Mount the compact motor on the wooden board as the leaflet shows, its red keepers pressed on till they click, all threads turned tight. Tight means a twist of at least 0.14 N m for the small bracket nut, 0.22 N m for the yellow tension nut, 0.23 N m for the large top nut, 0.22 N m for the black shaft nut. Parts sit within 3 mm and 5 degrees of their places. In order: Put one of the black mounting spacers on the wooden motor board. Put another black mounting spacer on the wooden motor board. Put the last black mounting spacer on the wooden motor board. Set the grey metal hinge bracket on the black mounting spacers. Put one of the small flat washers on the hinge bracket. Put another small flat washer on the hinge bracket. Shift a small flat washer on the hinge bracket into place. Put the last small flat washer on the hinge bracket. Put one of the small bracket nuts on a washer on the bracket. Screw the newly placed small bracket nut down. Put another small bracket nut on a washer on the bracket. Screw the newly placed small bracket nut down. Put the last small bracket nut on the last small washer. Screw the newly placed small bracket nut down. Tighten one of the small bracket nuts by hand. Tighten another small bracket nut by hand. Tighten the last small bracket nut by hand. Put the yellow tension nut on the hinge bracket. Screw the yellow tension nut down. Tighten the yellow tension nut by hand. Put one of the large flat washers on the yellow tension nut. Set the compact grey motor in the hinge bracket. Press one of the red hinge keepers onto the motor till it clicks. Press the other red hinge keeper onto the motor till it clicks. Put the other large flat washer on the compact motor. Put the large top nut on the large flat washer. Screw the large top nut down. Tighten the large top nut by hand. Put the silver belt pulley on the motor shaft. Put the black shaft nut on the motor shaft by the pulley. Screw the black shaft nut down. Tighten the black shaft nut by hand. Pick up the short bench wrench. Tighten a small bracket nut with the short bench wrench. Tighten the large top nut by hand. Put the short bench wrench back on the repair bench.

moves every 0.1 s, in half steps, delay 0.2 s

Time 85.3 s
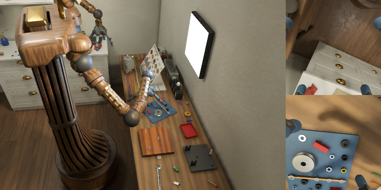C541 R516826598500600500509500600155t500410679i645500658m500585679r355500658e492763497 L410766743500600499484499401196t500610679i610500679m500390679r390500679e327633736

R483534515502496499500t500508500m500489500
R491516508t500508500m500489500
Rt500508500m500488500
R499500498t500508500m500488500
Rt500508500m500488500
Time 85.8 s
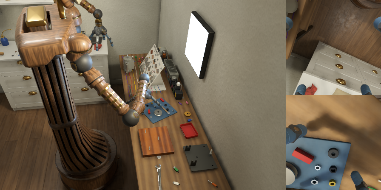C541 R512835603500600500506500600125t500422679i645500658m500568679r355500658e491766500 L410766743500600499484499401196t500610679i610500679m500390679r390500679e327633736

Rt500509500m500487500
Rt500511500m500487500
Rt500512500m500487497
Rt500512500m500487491
Rt500513499m500488488
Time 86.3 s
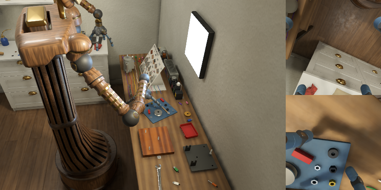C541 R512835603500600501506499600090t500438679i645500658m500548679r355500658e491766500 L410766743500600499484499401196t500610679i610500679m500390679r390500679e327633736

Rt500513498m500489487
Rt500513494m500489492
Rt500511491m500490496
Rt500510489m500497499
Rt500511490m500496500
